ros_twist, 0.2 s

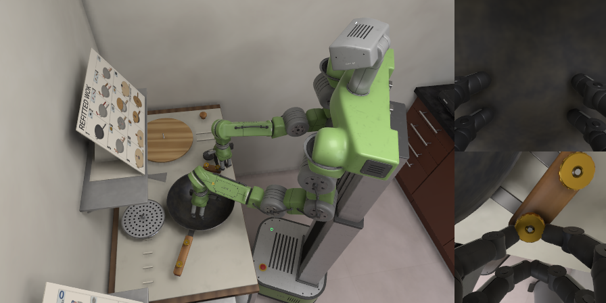R 457 -44 99, -1 0 -100, 67 -74 0, 15, tips 18 -15 145, 18 16 145, -18 5 145, -18 -5 145. L 488 170 31, 1 0 -100, -3 100 0, 70, tips 18 43 147, 18 -42 146, -18 -42 147, -18 44 147. Base. Camera 200 825 1327, 16 -61 -78, -96 -29 2

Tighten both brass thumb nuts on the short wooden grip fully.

right_twist: {linear: {x: -0.005, y: 0.004, z: 0.004}, angular: {x: -0.02, y: 0.01, z: -0.41}}
right_gripper: {position: 0.000}
right_thumb: {thumb_x: 0.000, thumb_y: 0.000, thumb_z: 0.000}
right_index: {index_x: 0.000, index_y: 0.000, index_z: 0.000}
right_middle: {middle_x: 0.000, middle_y: 0.000, middle_z: 0.000}
right_ring: {ring_x: 0.000, ring_y: 0.000, ring_z: 0.000}
left_twist: {linear: {x: 0.000, y: 0.000, z: -0.005}, angular: {x: 0.00, y: 0.00, z: 0.00}}
left_gripper: {position: 0.055}
left_thumb: {thumb_x: 0.000, thumb_y: 0.000, thumb_z: 0.000}
left_index: {index_x: 0.000, index_y: 0.000, index_z: 0.000}
left_middle: {middle_x: 0.000, middle_y: -0.002, middle_z: -0.007}
left_ring: {ring_x: 0.000, ring_y: 0.000, ring_z: 0.000}
cmd_vel: {linear: {x: 0.000, y: 0.000}, angular: {z: 0.00}}
